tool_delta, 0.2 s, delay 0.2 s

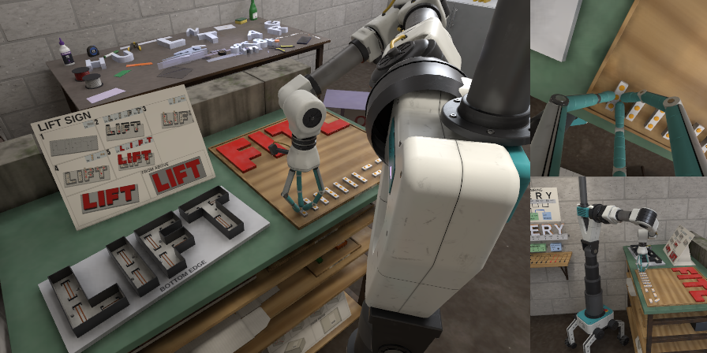R 79 666 734, 0 100 0, 81 0 59, 8, tips 0 -13 199, 7 6 198, -7 6 198. Base. Camera 1549, -2 60 80, 100 3 0

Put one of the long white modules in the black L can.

R500501488500500500492t500510498i493494498m507494498 B500500500
